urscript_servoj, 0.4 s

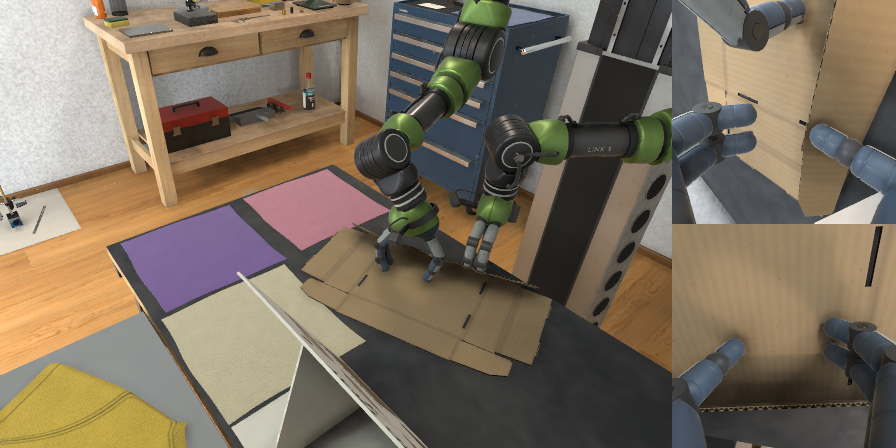R joints -22 16 63 39 -87 75, 478 11 19, 1 0 -100, 52 -86 1, 64, tips 0 -41 146, 12 40 147, -12 40 147. L joints -31 -12 100 5 -90 61, 397 103 48, 49 29 -82, -71 -42 -57, 38, tips 0 28 129, 12 -27 130, -12 -27 130. Torso joints 774. Base. Camera 962 540 617, -43 -70 -58, -86 51 1
servoj([-0.3762, 0.2716, 1.1072, 0.6840, -1.5220, 1.3166]) # right
rq_move(125) # right
set_thumb([0.000, -0.041, 0.146]) # right
set_index([0.012, 0.040, 0.147]) # right
set_middle([-0.012, 0.040, 0.147]) # right
servoj([-0.5351, -0.2087, 1.7432, 0.0825, -1.5791, 1.0670]) # left
rq_move(178) # left
set_thumb([0.000, 0.028, 0.129]) # left
set_index([0.012, -0.027, 0.130]) # left
set_middle([-0.012, -0.027, 0.130]) # left
set_torso([0.774])
set_base([0.000, 0.000, 0.0000])

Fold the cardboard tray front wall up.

servoj([-0.3705, 0.2789, 1.0675, 0.6946, -1.5108, 1.2959]) # right
rq_move(119) # right
set_thumb([0.000, -0.042, 0.146]) # right
set_index([0.012, 0.041, 0.147]) # right
set_middle([-0.012, 0.041, 0.147]) # right
servoj([-0.5094, -0.1909, 1.6977, 0.0770, -1.5515, 1.0410]) # left
rq_move(177) # left
set_thumb([0.000, 0.027, 0.130]) # left
set_index([0.012, -0.028, 0.131]) # left
set_middle([-0.012, -0.028, 0.131]) # left
set_torso([0.773])
